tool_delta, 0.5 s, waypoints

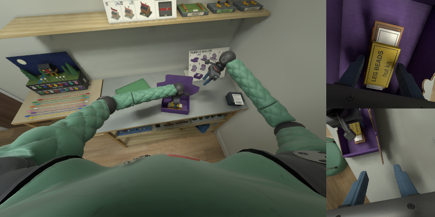R 315 609 605, -34 94 5, 13 -1 99, 47. L 110 833 541, -1 100 0, -13 0 -99, 58. Base. Camera 887, 0 86 51, 100 0 0

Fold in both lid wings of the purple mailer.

R500500500500500500500 L485505430500504500500 B500500500
